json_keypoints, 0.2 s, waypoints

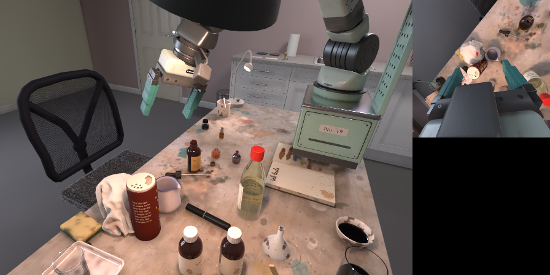R 365 463 282, 38 8 -92, -50 -82 -28, 94. Camera 89 858 473, 36 -80 -48, -90 -43 3
{"arm": {"points": [318.9, 453.0, 392.7, 393.2, 509.5, 298.2, 335.9, 416.2, 266.2]}}

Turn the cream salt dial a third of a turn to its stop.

{"arm": {"points": [317.3, 495.5, 370.2, 387.0, 553.6, 273.2, 346.6, 449.8, 249.0]}}
